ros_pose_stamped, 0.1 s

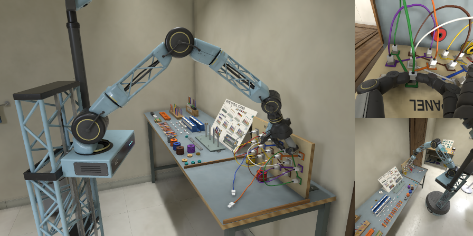R 916 187 194, 34 22 -91, -47 88 3, 11, tips 0 -21 157, 30 126 156, 0 14 160, -30 126 156. Base. Camera 555 -996 719, -12 95 -29, 99 11 -4
pose: {position: {x: 0.9162, y: 0.1874, z: 0.1944}, orientation: {x: -0.233, y: 0.950, z: 0.065, w: 0.197}}
gripper: {position: 0.0114}
thumb: {thumb_x: 0.0000, thumb_y: -0.0209, thumb_z: 0.1567}
index: {index_x: 0.0303, index_y: 0.1262, index_z: 0.1556}
middle: {middle_x: 0.0000, middle_y: 0.0138, middle_z: 0.1598}
ring: {ring_x: -0.0303, ring_y: 0.1261, ring_z: 0.1557}
base: {forward: 0.0000, left: 0.0000, turn_left: 0.000}

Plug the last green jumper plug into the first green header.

pose: {position: {x: 0.9237, y: 0.1919, z: 0.1942}, orientation: {x: -0.233, y: 0.950, z: 0.065, w: 0.198}}
gripper: {position: 0.0001}
thumb: {thumb_x: 0.0000, thumb_y: -0.0103, thumb_z: 0.1516}
index: {index_x: 0.0303, index_y: 0.1265, index_z: 0.1553}
middle: {middle_x: 0.0000, middle_y: -0.0051, middle_z: 0.1487}
ring: {ring_x: -0.0303, ring_y: 0.1261, ring_z: 0.1558}
base: {forward: 0.0003, left: 0.0000, turn_left: 0.000}
